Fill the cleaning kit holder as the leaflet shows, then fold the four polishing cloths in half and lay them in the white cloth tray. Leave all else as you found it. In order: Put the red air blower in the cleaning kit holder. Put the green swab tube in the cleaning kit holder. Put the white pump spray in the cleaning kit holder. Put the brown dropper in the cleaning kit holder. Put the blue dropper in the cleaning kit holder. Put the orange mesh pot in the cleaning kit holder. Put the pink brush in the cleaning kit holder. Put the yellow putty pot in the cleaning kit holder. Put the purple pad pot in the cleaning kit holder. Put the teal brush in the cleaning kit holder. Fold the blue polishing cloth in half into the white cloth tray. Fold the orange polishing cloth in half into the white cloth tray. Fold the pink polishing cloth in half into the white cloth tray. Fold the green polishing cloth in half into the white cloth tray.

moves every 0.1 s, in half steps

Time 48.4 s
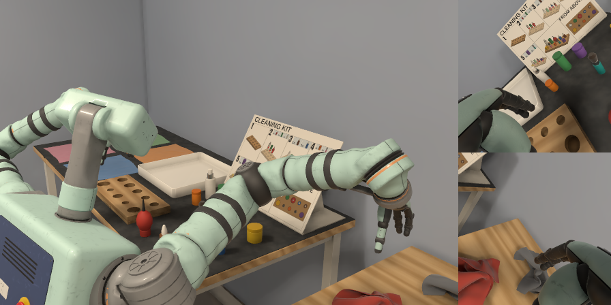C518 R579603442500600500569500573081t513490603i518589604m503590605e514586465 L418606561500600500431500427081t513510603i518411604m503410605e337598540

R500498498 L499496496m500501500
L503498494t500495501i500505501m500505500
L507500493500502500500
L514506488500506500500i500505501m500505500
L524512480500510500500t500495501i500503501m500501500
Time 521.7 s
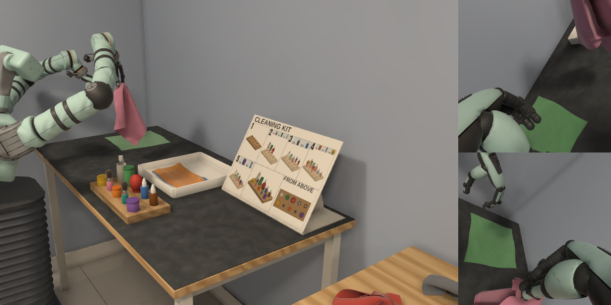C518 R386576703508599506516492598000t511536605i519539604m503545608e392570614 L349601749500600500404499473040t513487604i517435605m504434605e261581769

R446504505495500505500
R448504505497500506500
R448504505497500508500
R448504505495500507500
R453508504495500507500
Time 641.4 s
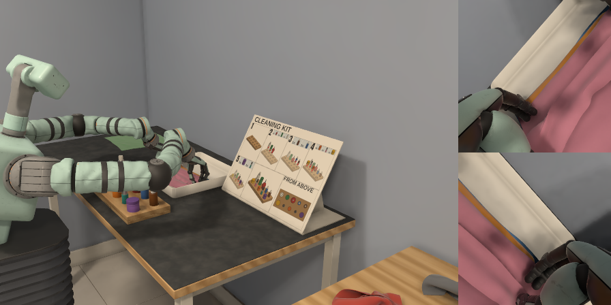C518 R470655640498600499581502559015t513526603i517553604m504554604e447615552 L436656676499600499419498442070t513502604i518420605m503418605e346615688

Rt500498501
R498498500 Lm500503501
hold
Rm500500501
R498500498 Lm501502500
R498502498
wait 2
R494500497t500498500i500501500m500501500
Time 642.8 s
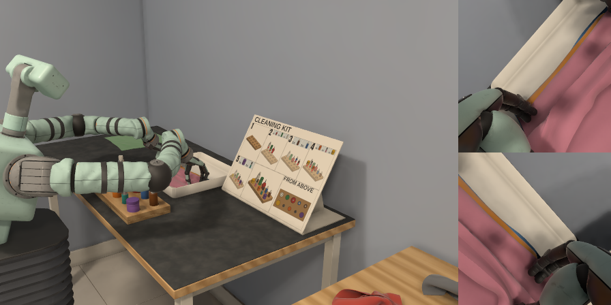C518 R469656639498600499581502559041t513513604i517566605m504566605e447615551 L435656676499600499419498442070t513502604i518420605m504420606e346615688

R495498495m500506500
R495498495i500501500m500504501
hold
Rt500502501 Lm500500499
Rt500509500i500496500m500498500
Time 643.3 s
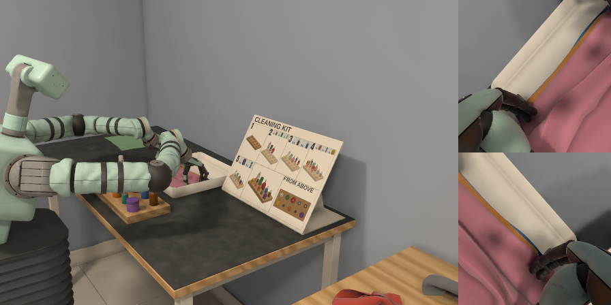C518 R468656639498600499581502559049t513508604i518569605m504570605e448615550 L435656676499600499419498442070t513502604i518420605m504420606e346615688

Rt500516499i500491500m500495500
Rt501521496i500488498m500493499
Rt501515497m500493499
Rt500506499i500495499m500494500 Lm500500501
Rt500499501
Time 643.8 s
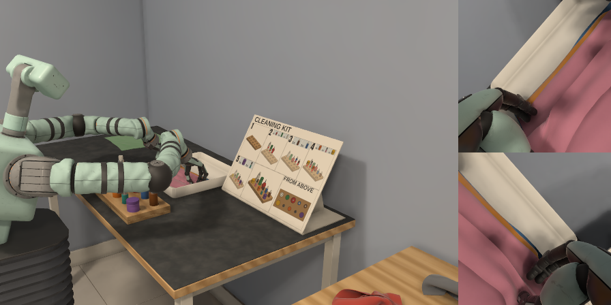C518 R468656639498600499581502559019t514528602i518557604m504563604e448615550 L435656676499600499419498442070t513502604i518420605m504420605e346615688

Rt499496502i500501501 Lm500499501
hold
Rt499497501i500501501m500498500
hold
hold
R494498497t500495501i500503501m500502501
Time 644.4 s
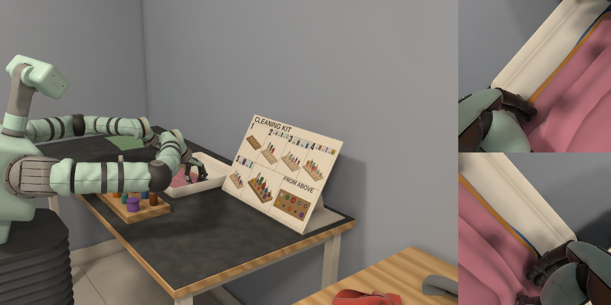C518 R468656639498600499581502559022t513524604i518558605m504560605e448615550 L435656676499600499419498442070t513502604i518420605m503420605e346615688

R493498495t500485501i500512501m500511501
R493498495t500477501i500520501m500518501
R493498495t500478500i500520499m500518500
R493498495t500481498i500516498m500516499
R493500495t500488498i500507499m500512499
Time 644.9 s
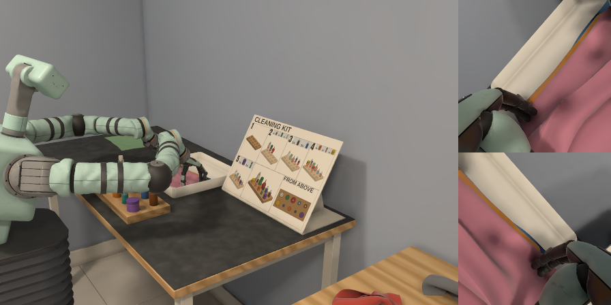C518 R466656638498600499581502559067t513500605i518580605m504578605e448615549 L435656676499600499419498442070t513502604i518420605m503419605e346615688

R495498495t500497500i500501500
R495498495t500502501
R495498495m499502500
R495498495t500504501i500498501m500500501
R494494497t500508501i500495501m500496501 L498496500
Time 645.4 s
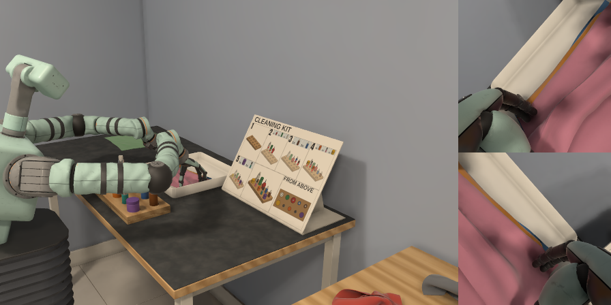C518 R465656637498600499581502559073t513498605i518581605m503586605e448615548 L435656676499600499419498442070t513502604i518420605m503419605e346615688

R494490497t500514501i500491501m500492501 L498492500
R494486497t501520500i500487500m500490500 L498488498
R496484497t501517499m500492500 L498484498
R496486497t500490499i500507499m500499500 L498484500
R496488497t499482499i500512499m500504500 L498488500
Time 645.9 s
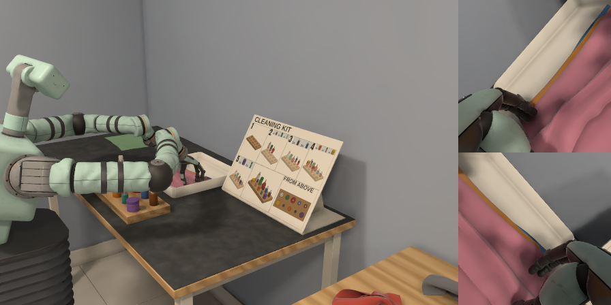C518 R464653636498600499581502559044t514516605i518570606m504576605e448614547 L435653676498600499419498442070t513502604i518420605m503419606e346613688

R498490498 L498492498
L498494498
hold
hold
R498494500 Lt500495500i500504500m500503499
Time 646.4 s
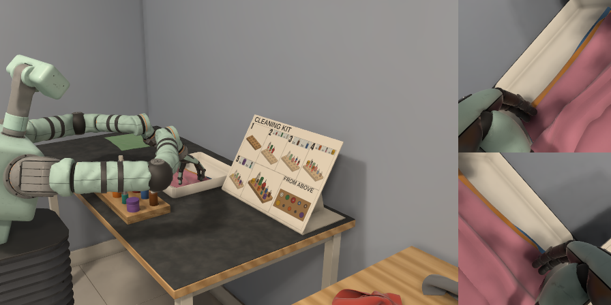C518 R464652636498600499581502559069t512498604i518580605m504580605e449613547 L436653676498600499419498442070t513502604i518420605m503419606e346613688

R498492498 L500496498t500489500i500510500m500509499
R498486498 L505494495t500487500i500513500m500512500
R498480498500500498500 L507494493t500487500i500512500m500512500
R498476498 L510492492t500488500i500512500m500512500
R498470498500500498500 L512492492i500505500m500510500
